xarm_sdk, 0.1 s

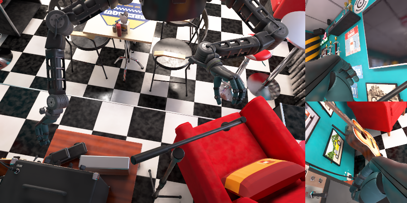R 571 -701 321, 85 -3 -52, -32 -83 -47, 0, tips 14 44 122, 22 53 126, 4 50 126, -13 51 122. L 633 78 683, 86 -6 -50, -46 -51 -73, 48, tips 15 -15 124, 21 -78 125, 4 -79 126, -13 -79 122. Base. Camera 972 -276 1331, -49 11 -86, 14 99 5
right.set_servo_cartesian([570.6, -701.3, 320.6, -138.1, -45.6, -53.6])
right.set_gripper_position(0)
right.move_thumb(13.8, 43.8, 122.4)
right.move_index(21.5, 52.6, 125.7)
right.move_middle(3.7, 50.1, 125.6)
right.move_ring(-12.7, 51.0, 121.5)
left.set_servo_cartesian([633.0, 77.6, 683.1, -124.4, -27.9, -76.4])
left.set_gripper_position(424)
left.move_thumb(14.7, -15.3, 124.5)
left.move_index(21.1, -77.8, 125.2)
left.move_middle(4.1, -78.6, 125.6)
left.move_ring(-12.8, -79.0, 121.7)
base.move(0.0, 0.0, 0.0)

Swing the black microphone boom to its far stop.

right.set_servo_cartesian([570.8, -701.4, 320.7, -138.1, -45.7, -53.6])
right.move_thumb(13.6, 44.8, 122.1)
right.move_index(22.0, 50.8, 125.5)
right.move_middle(3.9, 49.0, 125.1)
right.move_ring(-12.7, 50.4, 121.5)
left.set_servo_cartesian([628.1, 80.9, 669.7, -122.8, -31.7, -77.2])
left.set_gripper_position(430)
left.move_thumb(14.7, -15.4, 124.3)
left.move_ring(-12.8, -78.5, 121.1)
